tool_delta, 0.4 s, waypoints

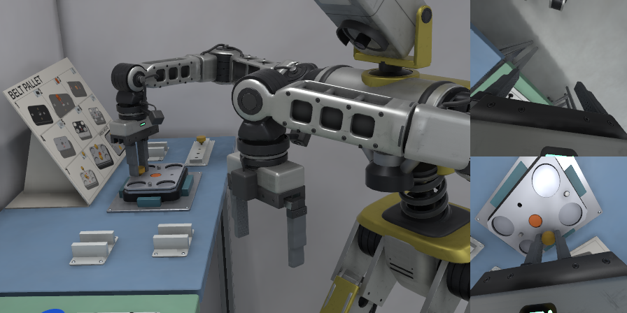R -244 464 1337, 0 100 0, -52 0 -85, 24. L 24 391 788, 0 100 0, 59 0 -81, 110. Base. Camera 1373, -2 32 95, 100 5 0

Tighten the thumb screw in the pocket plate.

R500501500500500605490 L500499500 B500500500
